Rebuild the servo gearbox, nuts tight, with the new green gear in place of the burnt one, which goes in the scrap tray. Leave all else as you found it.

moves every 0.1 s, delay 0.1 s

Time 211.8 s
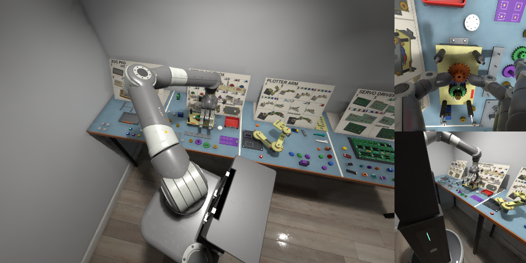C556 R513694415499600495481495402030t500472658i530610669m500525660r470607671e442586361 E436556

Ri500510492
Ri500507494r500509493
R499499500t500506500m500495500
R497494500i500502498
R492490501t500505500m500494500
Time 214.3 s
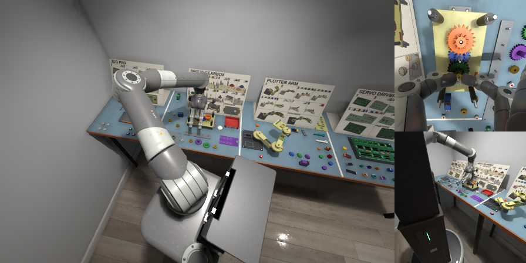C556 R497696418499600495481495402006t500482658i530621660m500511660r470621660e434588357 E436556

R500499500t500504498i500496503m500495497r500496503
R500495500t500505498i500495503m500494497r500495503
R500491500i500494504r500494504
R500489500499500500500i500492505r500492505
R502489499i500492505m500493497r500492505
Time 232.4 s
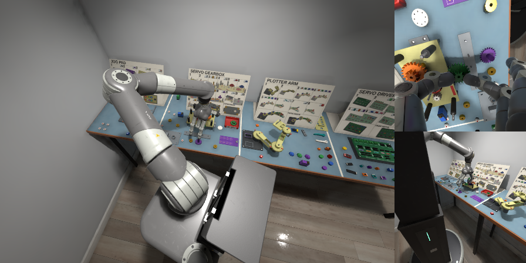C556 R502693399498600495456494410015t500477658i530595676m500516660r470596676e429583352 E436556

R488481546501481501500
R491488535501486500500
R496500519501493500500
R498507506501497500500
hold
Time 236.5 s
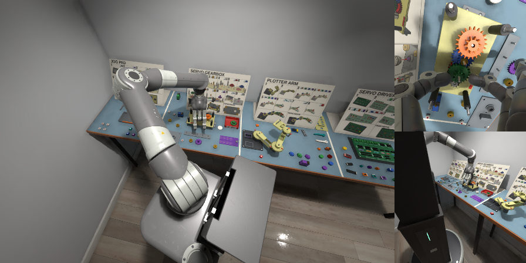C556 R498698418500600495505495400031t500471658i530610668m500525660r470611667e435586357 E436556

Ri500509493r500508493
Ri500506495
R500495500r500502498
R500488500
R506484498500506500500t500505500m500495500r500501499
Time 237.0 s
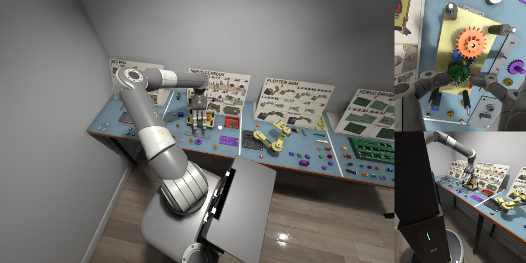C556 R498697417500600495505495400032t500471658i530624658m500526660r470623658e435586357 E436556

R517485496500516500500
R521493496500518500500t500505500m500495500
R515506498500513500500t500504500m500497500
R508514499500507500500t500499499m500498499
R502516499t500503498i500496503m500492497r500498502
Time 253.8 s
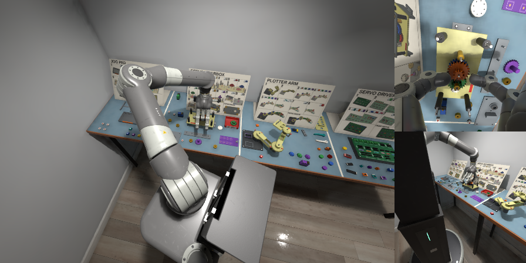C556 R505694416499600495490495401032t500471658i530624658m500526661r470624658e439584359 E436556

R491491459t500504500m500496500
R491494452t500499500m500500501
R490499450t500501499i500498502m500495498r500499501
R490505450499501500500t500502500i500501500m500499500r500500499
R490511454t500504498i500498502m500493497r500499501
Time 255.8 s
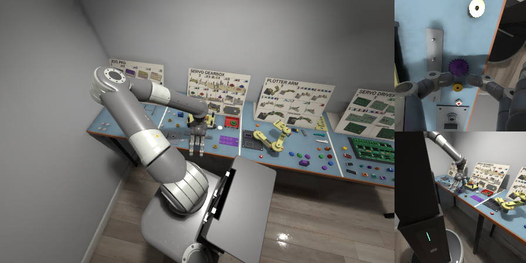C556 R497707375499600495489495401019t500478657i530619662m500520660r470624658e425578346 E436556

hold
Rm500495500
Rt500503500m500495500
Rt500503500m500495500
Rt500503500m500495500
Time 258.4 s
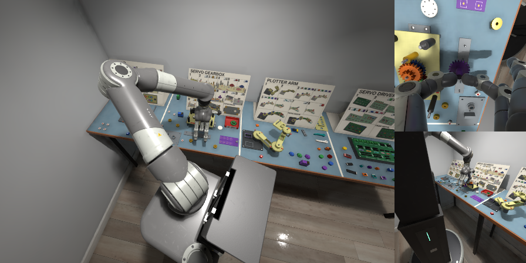C556 R504693394499600495485495401006t500483658i530596676m500512660r470595677e433575350 E436556

R517479541500503500500
R515482537
R511492525501501500500
R505504511
R501507503
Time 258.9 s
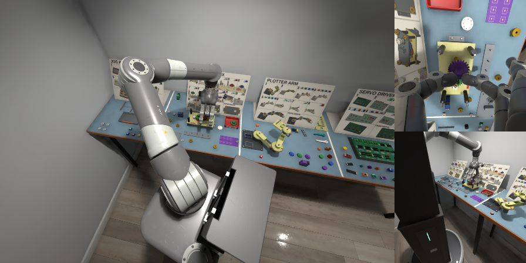C556 R513683414499600494481494402006t500483658i530595676m500512661r470595677e443578358 E436556

R499503500501500500500
hold
hold
R500500500
R500501500
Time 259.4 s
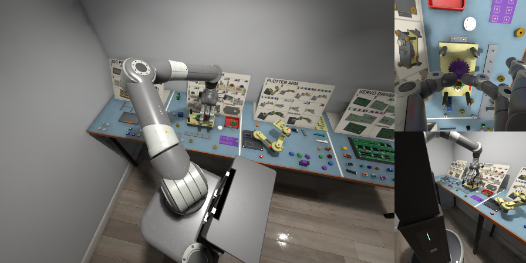C556 R513685415499600495481495402006t500483658i530595676m500512661r470595677e444579359 E436556

R500503499
R500505499
R500505500
R500505500500497500500
R500504499500492500500
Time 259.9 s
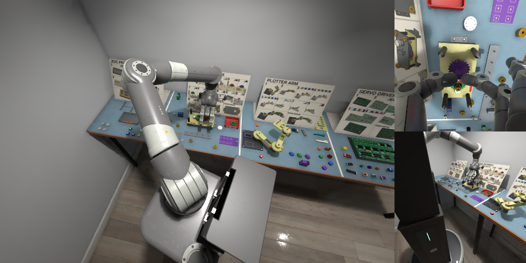C556 R513687415499600495482495402006t500483658i530595676m500512661r470595677e444580360 E436556

R500504499500490500500
R500504500500489500500
R499505500500489500500
R500504500501490500500
R500502500501494500500
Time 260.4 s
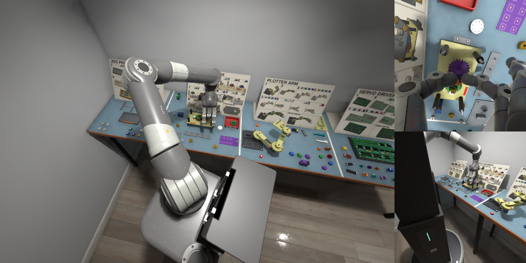C556 R513689415500600495501495400006t500483658i530595676m500512661r470595677e445579360 E436556

R500501500500498500500
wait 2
Rt500503498m500495497
Rt500501500m500499500
Rt500499500m500501500
Rt500497500m500503500
Rt500496500m500504500
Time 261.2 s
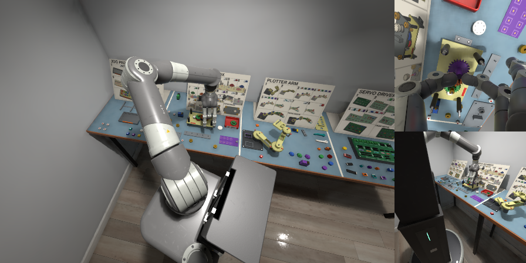C556 R513690415500600495505495400006t500483658i530595676m500512661r470595677e445578360 E436556

Rt500494500i500504498m500507500r500504498
Rt500496500i500516491m500506500r500516491
Ri500520488r500521487
Rr500520487
Ri500514490m500501499r500515489
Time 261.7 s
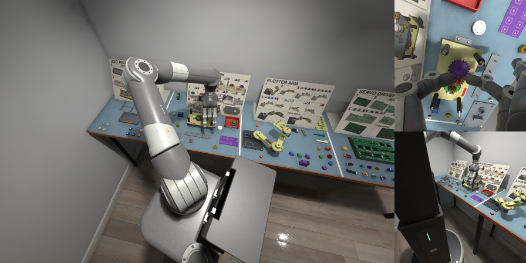C556 R513690415500600495505495400019t500477658i530607670m500520661r470608670e445579360 E436556

R500498500i500510492r500510492
R500494500i500509493
R500490500r500503497
R500489499t500501500
R500490499i500501499r500501499
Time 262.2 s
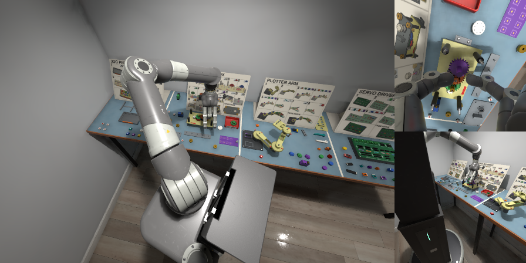C556 R513687415500600495505495400021t500477658i530624658m500521660r470623658e445577359 E436556

R500494500
hold
hold
hold
Rt500499501m500501501
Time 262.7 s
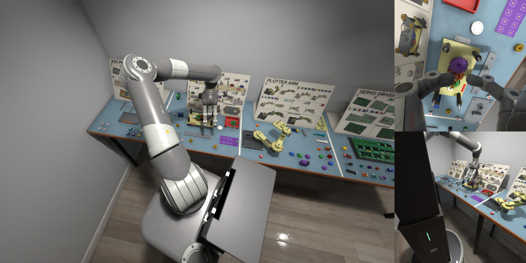C556 R513685415500600495505495400020t500477658i530624657m500521660r470625657e445576358 E436556

Rt500489511m500511510
Rt500466521m500535520
Rt500445519m500556518
Rt500441508m500552509
Rt500462500m500534500
Rt500477495m500518497
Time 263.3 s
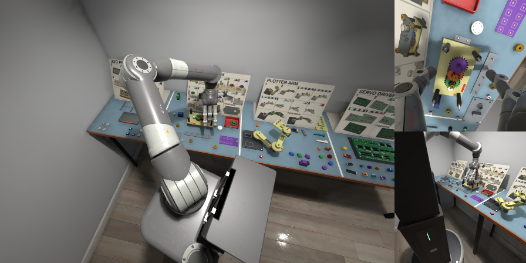C556 R513685415500600495505495400119t500430681i530625657m500572681r470625657e445576358 E436556

Rt500491497
hold
R499499500500498500500t500504499m500496499
R496499498500492500500t500511499m500489499
R491498496500484500500m500489499
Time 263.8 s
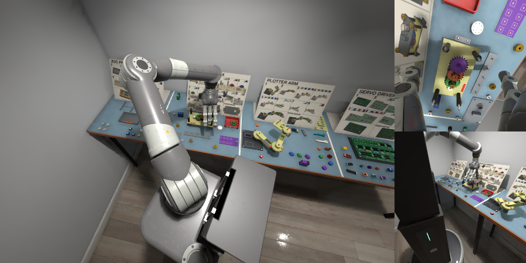C556 R513685415500600495506495400152t500409677i530625657m500588679r470625657e445575358 E436556

R484497494500474500500t500510499m500489499
R479496492500467500500t500508500m500488500
R478496491500464499500t500508500m500488500
R478496491500463499500t500507500m500487500
R478496491499463500500t500507500m500488500
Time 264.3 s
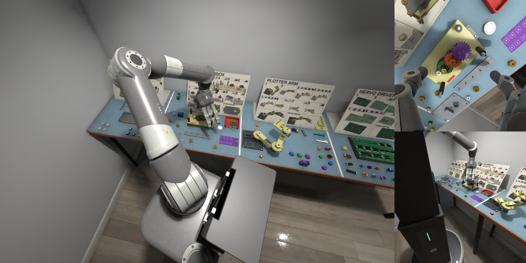C556 R504683411503600496555495416121t500424676i530625657m500569678r470625657e443566351 E436556

R478497491499463500500t500507500m500488500
R478497491500463500500t500508499m500487500
R477497491500463500500t500509499m500488500
R478498491500463500500t500509500m500488500
R478498491500463500500t500509500m500488500
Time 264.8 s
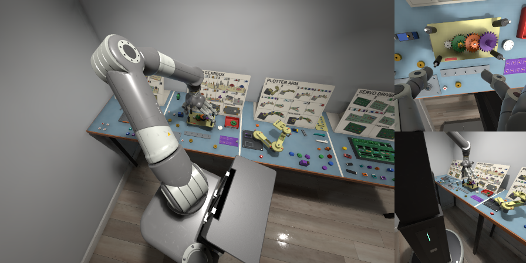C556 R492681406505600499597495474092t500435676i530625657m500550678r470625657e444554341 E436556

R478498491500464500500t500510500m500488500
R478499491500463500500t500510500m500488500
R478499490499463499500t500510500m500488500
R478499491500464499500t500512500m500488500
R478501491500464500500t500512500m500488500
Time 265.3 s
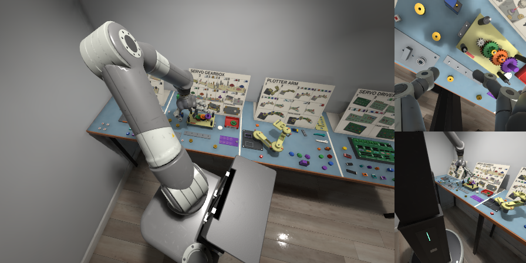C556 R480681401506600503589494545062t500448676i530625657m500533678r470625657e448544333 E436556

R479502491499463500500t500512500m500495500
R480502491500463500500t500512500m500495500
R479503491500463501500t500512500
R480505491500463501500t500512500
R481507492500463500500t500512500
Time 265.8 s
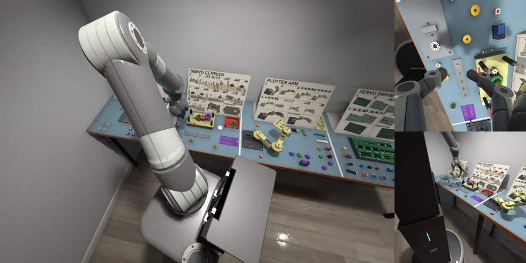C556 R468682396503600506537493593035t500464676i530625657m500522678r470625657e454538328 E436556

R481508493500463500500t500502499i500499501m500495498r500499501
R481509493500464500500t500501500i500501500m500499500r500501500
R482510492500464500500t500502499i500500501m500498499r500500501
R482512492500463501500t500510497i500495504m500489496r500495504
R482513493499463501500t500517495i500493506m500478491r500493506
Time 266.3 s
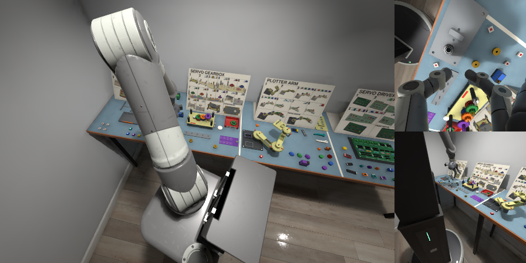C556 R457687392499600507466493594024t500472676i530625656m500519677r470625657e460537330 E436556

R483514493500463500500t500499501i500498502m500504502r500498501
R483514493500463501500t500497502i500504497r500504497
R483514493500464501500
R483514494500464501500
R485513495500469500500m500502500
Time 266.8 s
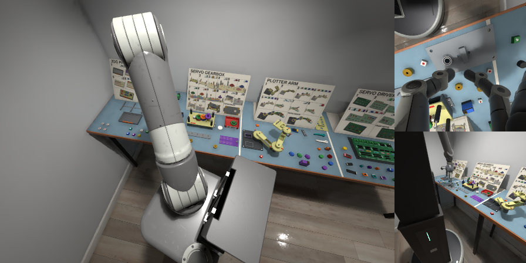C556 R447694388494600503412493548018t500477675i530623658m500519678r470624657e464540337 E436556

R491511497500482500500
R497508499500494501500
R500504499
hold
hold
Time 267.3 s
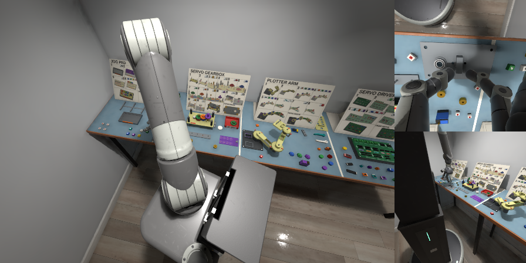C556 R443700386493600501402493519021t500477675i530624658m500521678r470624657e465544342 E436556

R500500500
R500502500
R500508500
R499514500
R499517500
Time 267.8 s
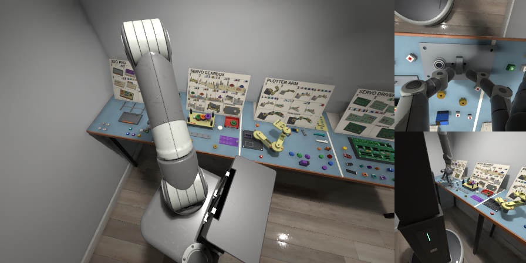C556 R443701386493600501402493519021t500477675i530624658m500521678r470624657e465545343 E436556

R500516500
R500514500
R500511500t500504500m500495500
R500506500
hold
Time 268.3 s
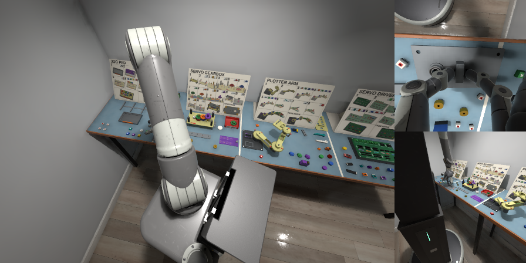C556 R443709386493600501402493519020t500477675i530624658m500520678r470624657e464551348 E436556

Rt500503501m500495500
Rt500500501m500500499
Rt500507497i500499500m500486494r500499501
R499502500500500500500t500519491i500496503m500469484r500496503
Rt500530484i500493506m500455471r500492507
R500499500t500530484i500493505m500455471r500492507
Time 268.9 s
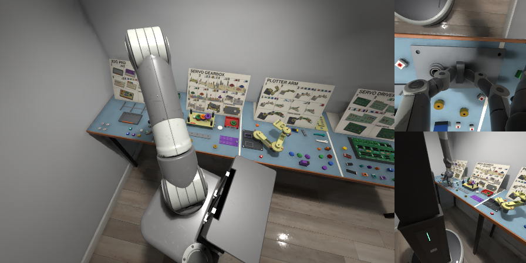C556 R442710386493600501402493519010t500481675i530620661m500515677r470623659e463551348 E436556

R500496500i500494504r500492506
R500492500i500495504r500492506
R500490500i500499501r500492505
R500489500i500501499r500492505
R500490500
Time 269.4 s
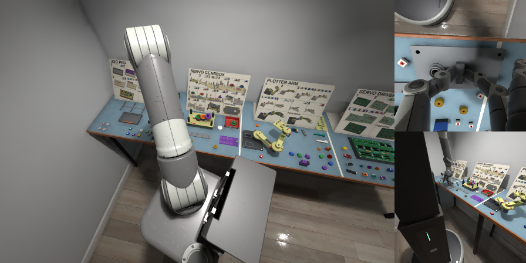C556 R442707386493600501402493519009t500482674i530608670m500514677r470611668e464549346 E436556

R500492500r500493504
hold
R500498500r500494503
R500499500
Ri500504497r500496502
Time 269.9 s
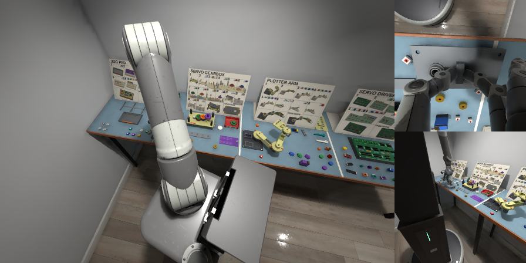C556 R442704386493600501402493519009t500482674i530603673m500514677r470600674e464547344 E436556

R501498500
R505492502r500497501
R510484505e505491491
R517473509
R522466511r500498501
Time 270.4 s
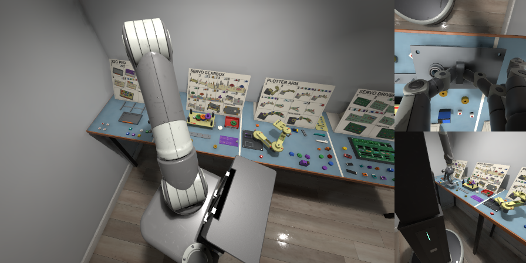C556 R445699388493600501402493519009t500482674i530601674m500514677r470596676e466544342 E436556

R526462513
R527463514
R530467516
R534474518
R539483520500500499500
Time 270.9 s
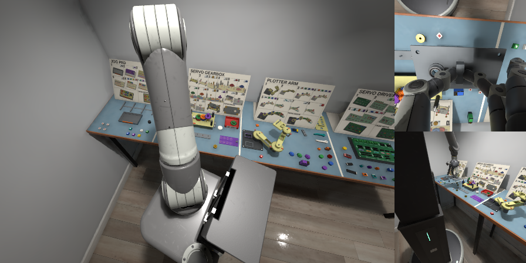C556 R461679396493600502402493519009t500482674i530601674m500514677r470594677e476535333 E436556

R542491522
R543497522
R543500522
R543502522
R542503521501500500500
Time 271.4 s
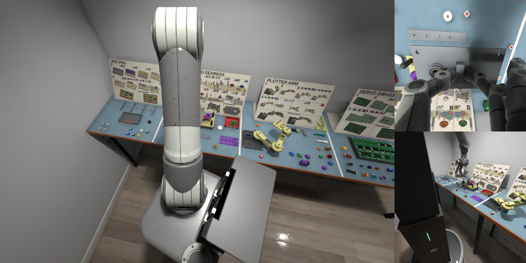C556 R484676408493600501402493519009t500482674i530601674m500514677r470594677e486537336 E436556

R540503521
R535504518
R522508511
R509509504
R502505501
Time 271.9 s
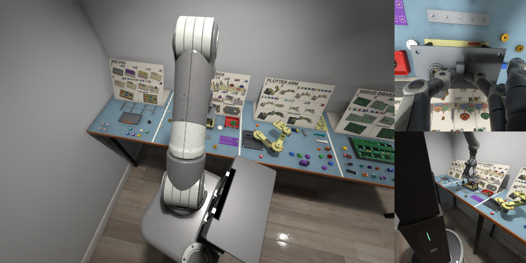C556 R501680417493600502402493519009t500482674i530601674m500514677r470594677e494543343 E436556

hold
hold
hold
R499501499
R499503499
R499504500
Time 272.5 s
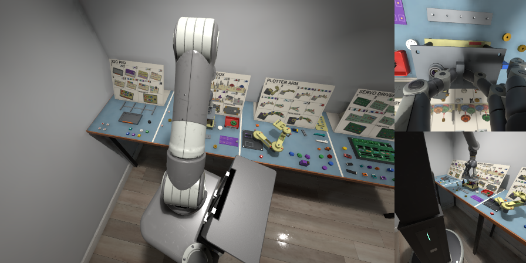C556 R501681417493600502402493519009t500482674i530601674m500514677r470594677e495544344 E436556

R500505500
R500505500
R500505499
R500504500
R500504500
